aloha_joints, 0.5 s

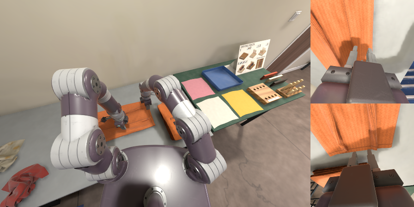R joints -31 48 16 72 0 44 -78, 481 64 877, 0 0 -100, 95 33 0, 31. L joints 7 7 40 120 0 12 -94, 313 219 885, 1 0 -100, -100 -4 -1, 30. Torso joints 702. Base. Head 0 54. Camera 15 1 1568, 58 0 -81, 0 -100 0
[0.115, 0.123, 0.698, 2.103, -0.005, 0.209, -1.636, 0.32, -0.541, 0.833, 0.283, 1.251, 0.000, 0.775, -1.362, 0.33, 0.702, 0.000, 0.000, 0.000, -0.002, 0.949]

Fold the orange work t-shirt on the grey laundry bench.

[0.110, 0.266, 0.624, 1.903, -0.001, 0.335, -1.358, 0.35, -0.554, 0.731, 0.348, 1.382, -0.001, 0.680, -1.117, 0.35, 0.702, 0.000, 0.000, 0.000, -0.002, 0.949]
